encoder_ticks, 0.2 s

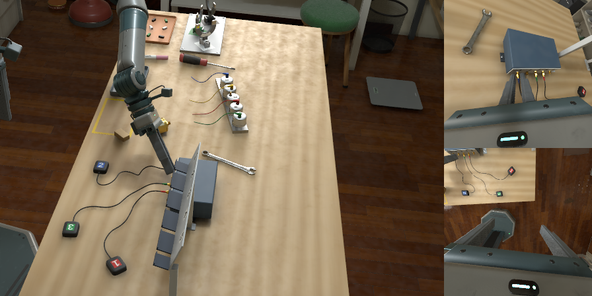R joints 122 56 -94 124 -63 98 -110, 445 -272 391, 0 0 -100, 0 -100 0, 128. L joints 79 42 -110 108 -148 43 -66, 681 147 35, 57 -31 -76, 17 -86 47, 14. Torso joints 735. Camera 1087 -1055 1136, -17 76 -63, 96 27 8
3431,2681,978,3463,1333,3162,797,128,2944,2528,802,3275,370,2534,1293,14,735

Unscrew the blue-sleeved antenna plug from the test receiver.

3430,2681,978,3463,1332,3162,797,128,3014,2432,744,3258,470,2699,1239,22,735
